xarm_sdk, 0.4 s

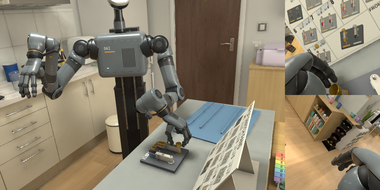R 479 -301 325, 0 1 -100, 100 0 0, 96, tips 17 -13 122, 29 106 123, 6 107 125, -18 107 121. L 508 286 68, 1 0 -100, -22 -97 0, 33, tips 17 -22 124, 26 -72 124, 6 -72 125, -13 -40 67. Base. Camera 1338 241 596, -93 -10 -34, -8 99 -7
right.set_servo_cartesian([479.3, -300.7, 325.0, -179.8, -0.3, 89.7])
right.set_gripper_position(850)
right.move_thumb(16.9, -12.7, 121.9)
right.move_index(29.1, 106.0, 123.5)
right.move_middle(5.6, 107.0, 124.6)
right.move_ring(-18.0, 106.8, 121.1)
left.set_servo_cartesian([508.3, 286.5, 67.7, -179.8, -0.3, -12.9])
left.set_gripper_position(296)
left.move_thumb(16.7, -22.1, 123.6)
left.move_index(25.8, -72.1, 124.5)
left.move_middle(5.6, -72.0, 124.8)
left.move_ring(-13.1, -40.2, 67.1)
base.move(0.0, 0.0, 0.0)

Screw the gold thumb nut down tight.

right.set_servo_cartesian([479.8, -300.9, 324.7, -179.8, -0.3, 89.7])
right.move_thumb(16.8, -12.7, 121.9)
left.set_servo_cartesian([510.8, 288.5, 67.5, -179.8, -0.3, -12.3])
left.set_gripper_position(161)
left.move_thumb(16.8, -29.4, 123.6)
left.move_index(25.4, -62.7, 124.6)
left.move_middle(5.6, -62.5, 124.9)
left.move_ring(-13.1, -40.0, 67.5)
